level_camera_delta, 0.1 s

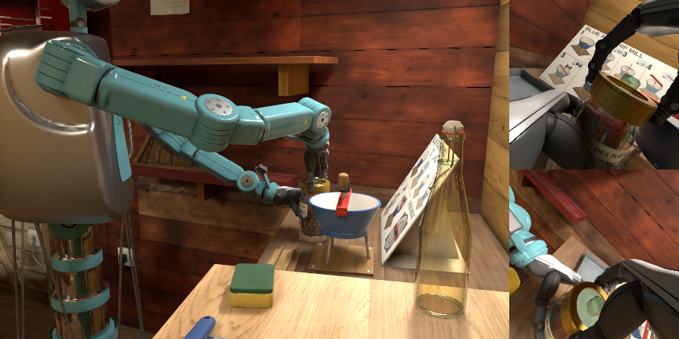R 159 304 1244, 0 100 0, 37 0 93, 70, tips 15 5 125, 22 90 125, 4 90 125. L 163 386 1238, 44 34 -83, -88 0 -47, 74, tips 16 -3 125, 22 -91 126, 4 -93 126. Base. Camera 462, 0 21 98, 100 1 0

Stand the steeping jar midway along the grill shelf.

R501501500500546500485t501522498i499484500m501490500 L500501500500500500485t501470498i499520500m500512499 B500500500
